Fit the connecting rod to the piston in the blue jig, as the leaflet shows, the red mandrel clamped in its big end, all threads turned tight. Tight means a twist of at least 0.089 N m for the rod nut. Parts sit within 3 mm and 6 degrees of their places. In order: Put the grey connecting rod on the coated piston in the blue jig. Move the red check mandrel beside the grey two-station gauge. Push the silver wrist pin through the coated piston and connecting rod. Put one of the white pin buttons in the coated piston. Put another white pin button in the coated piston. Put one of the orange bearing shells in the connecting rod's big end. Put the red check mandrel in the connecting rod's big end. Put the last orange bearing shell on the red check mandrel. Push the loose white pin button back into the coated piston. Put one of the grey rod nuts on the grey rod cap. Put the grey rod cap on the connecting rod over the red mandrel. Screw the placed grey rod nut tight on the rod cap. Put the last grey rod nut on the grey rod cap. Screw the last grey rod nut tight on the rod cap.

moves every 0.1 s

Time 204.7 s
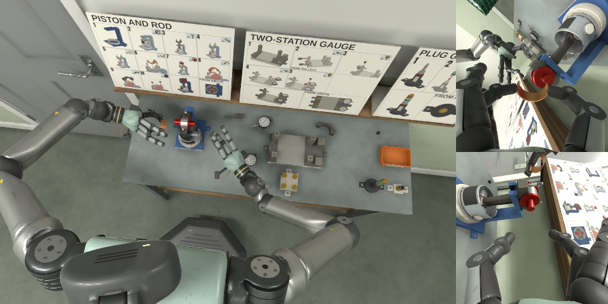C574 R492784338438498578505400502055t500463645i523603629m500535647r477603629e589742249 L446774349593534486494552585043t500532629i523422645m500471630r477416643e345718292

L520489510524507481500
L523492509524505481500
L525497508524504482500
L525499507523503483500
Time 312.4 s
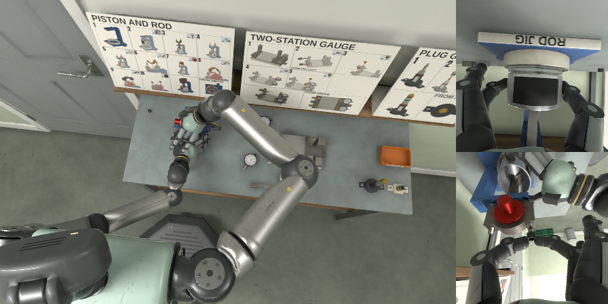C574 R463771345448585505487498401007t500486629i523584642m500511631r477583642e552707288 L464815354512549586401500514077t500552645i523422645m500457644r477423645e389778256

R499500499500500499500
R499501500
R499502500500500499500
R499502499
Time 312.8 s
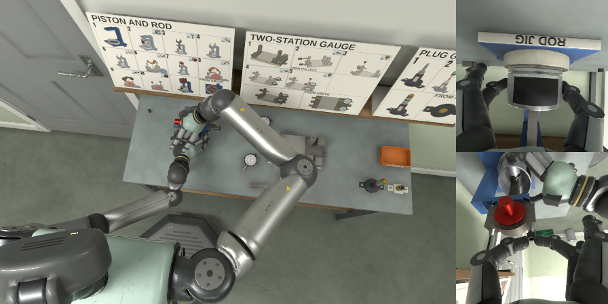C574 R463772345449586505487498401007t500486629i523584642m500511631r477583642e551707289 L464815354512549586401500514077t500552645i523422645m500457644r477423645e389778256

R499502498
R499502498
hold
hold
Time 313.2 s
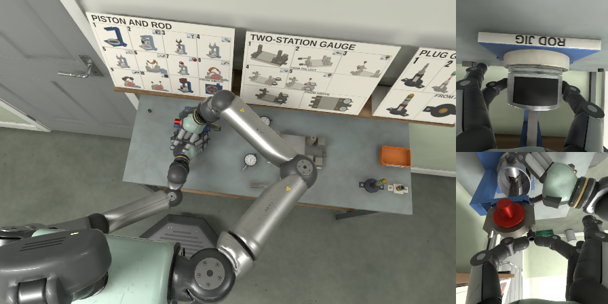C574 R463773345449586505487498401007t500486629i523584642m500511631r477583642e551708289 L464815354512549586401500514077t500552645i523422645m500457644r477423645e389778256

hold
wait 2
R499501499
R499502499500503500500
R499502498500519500500t500503499m500494497
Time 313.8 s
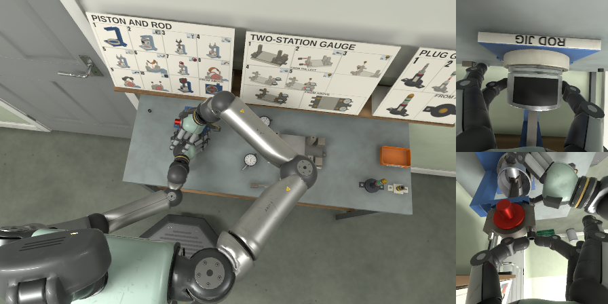C574 R463774345449586506485498401007t500487629i523584642m500511631r477583642e551708288 L464815354512549586401500514077t500552645i523422645m500457644r477423645e389778256

R499501497500537500500
R498500497499545500500t500503499i500499500m500492496r500499501
R497500497499546500500t500504498i500498501m500491495r500497502
R496500498500545500500t500505497i500497501m500490495r500496502e490503510
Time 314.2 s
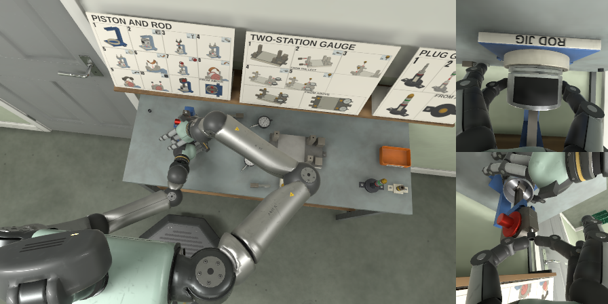C574 R463774345465586537425498434007t500486629i523583643m500511631r477582643e554713285 L464815354512549586401500514077t500552645i523422645m500457644r477423645e389778256

R496501498500543500500t500506496i500496502m500489493e479499520
R496501498499540500500i500496502m500488493e471498527
R496501498499536500500r500498501e463486532
R495501498499535500500i500498501e456468536
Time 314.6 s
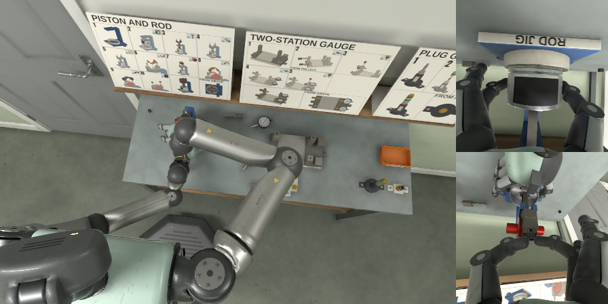C574 R463774346491586551401498486007t500486629i523579645m500511631r477579645e542710295 L465815354512549586401500514077t500552645i523422645m500457644r477423645e389778256

R495501498499535500500m500489494e447447536
R496502498499534499500e440437532
R497502499499537499500e432436523
R498502499499542499500e424445515
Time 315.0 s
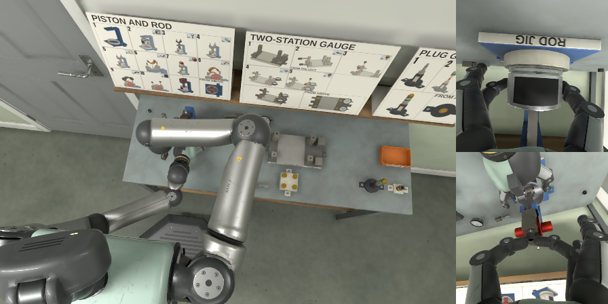C574 R463774346518585549408497539007t500486628i523578645m500510631r477578645e518685308 L464815354512549586401500514077t500552645i523422645m500457644r477423645e389777256

R499501499500536499500e439466507
R499501499500519499500
hold
hold
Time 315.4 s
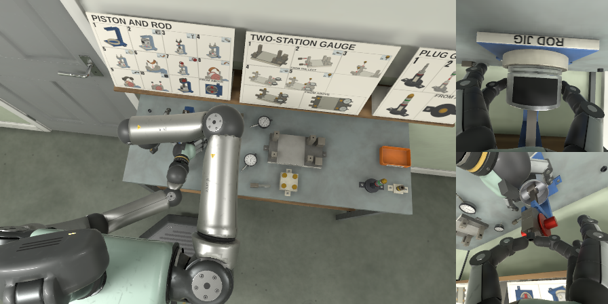C574 R463774346531585543421498561007t500486629i523578645m500510631r477578645e501676310 L464815354512549586401500514077t500552645i523422645m500457644r477423645e389777256

Lt500486499
hold
hold
Lt500485499
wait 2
Lt500486499
hold
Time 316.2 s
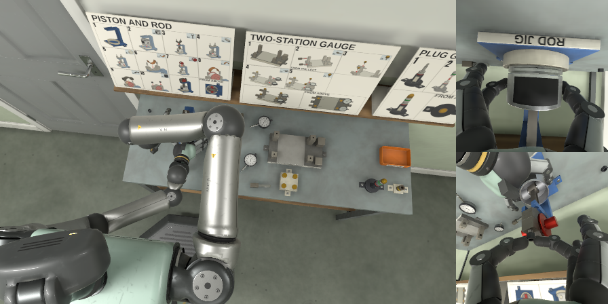C574 R463774346531585543421498561007t500486629i523578645m500510631r477578645e501676310 L464815354512549586401500514077t500552644i523422645m500457644r477423645e389777256

Rt500506497m500491495
Rt500503499m500496498 Lt500485500
Rt500499500m500500501
Rm500501500
hold
Rt500498500m500502500
Rt500497500m500503500
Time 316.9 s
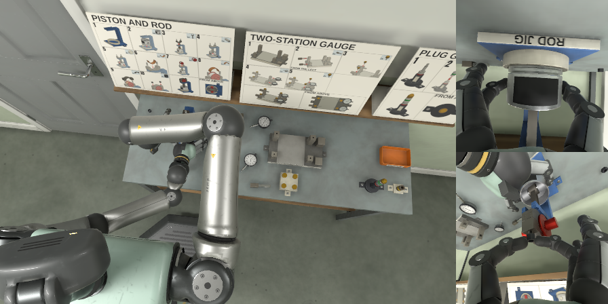C574 R463774346531585543421498561010t500484629i523578645m500512631r477578645e501676310 L464815354512549586401500514077t500552645i523422645m500457644r477423645e389777256

Rt500496500m500503500
Rt500498500i500502499r500502499
Rt500501500i500513493m500502500r500513493
Rt500501500i500514492r500514492
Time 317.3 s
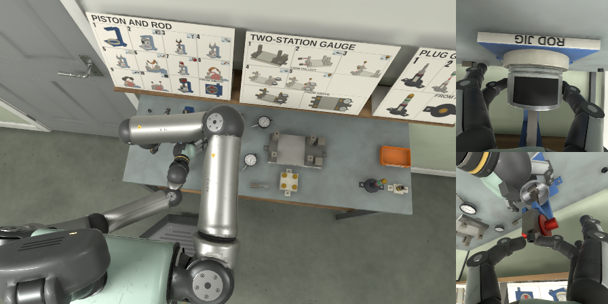C574 R463774346531585543421498561015t500482629i523585642m500514631r477584642e501676310 L464815354512549586401500514077t500552645i523422645m500457644r477423645e389777256

Ri500514492r500514492
R500499499499499501500i500513491r500512491e502497499
R501499499493485503500i500510492r500511492e525488494
R502498499486469507500r500505496
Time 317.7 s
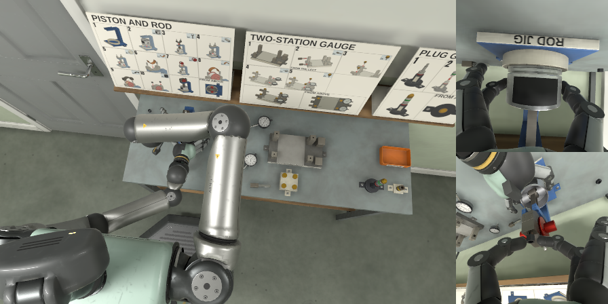C574 R463774346522589540412500548015t500483629i523599633m500515631r477597634e505674309 L464815354512549586401500514077t500552645i523422645m500457644r477423645e389778256

R503497500480459507500i500504496r500506495
R503497501478456505500i500503498e542498487
R501497502477455501500i500502498 Lt500486499
R498498502477454497500i500504496
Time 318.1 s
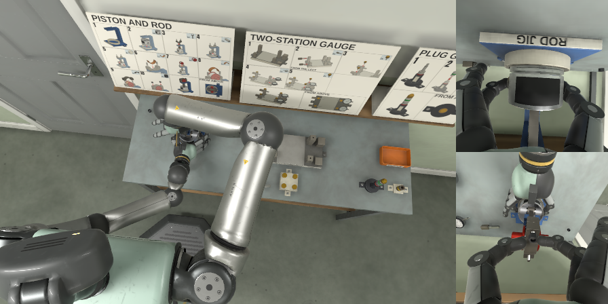C574 R464774346500599513401502485015t500483629i523600632m500515631r477602630e523672304 L465815354512549586401500514077t500552645i523422645m500457644r477423645e389778256

R496499501482454496500
R497499499491454497500e482490503 Lt500485499
R500499498498454499500
R501499497501453500500
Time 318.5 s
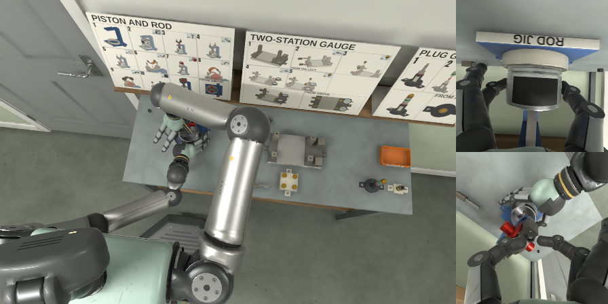C574 R463774346500600499428500431015t500483629i523602629m500515631r477602630e516668306 L464815354512549586401500514077t500552644i523422645m500457644r477423645e389777256

R501499498501454500500 Lt500486500
R500499499501454499500e490488498
R499499499501454499500
R500499499500454500500
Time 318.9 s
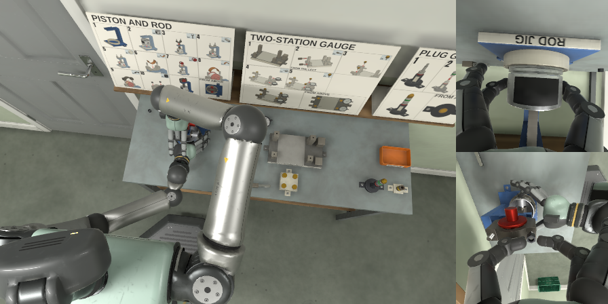C574 R463774345501600500498500400015t500483629i523602629m500515631r477602629e513663305 L464815354512549586401500514077t500552645i523422645m500457644r477423645e389778256

R500499499500454500500 Lt500485499
R500499499501454500500e499501501
R500499499501455500500
R501500499500454500500e501503501
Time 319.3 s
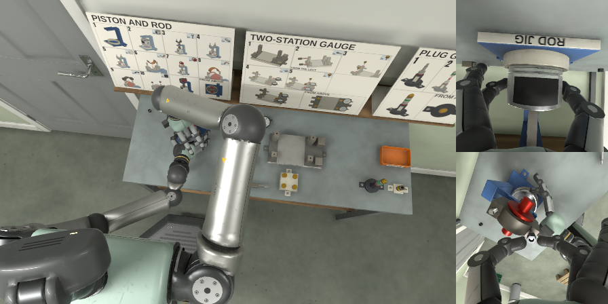C574 R464774345500600500556500417015t500483629i523602629m500515631r477602629e512661304 L464815354512549586401500514077t500552645i523422645m500457644r477423645e389778256

R500499499500454499500 Lt500486500
R500499499501455500500e500503501
R499499499501454500500e501503501
R500500499500454500500e501505502 Lt500485499
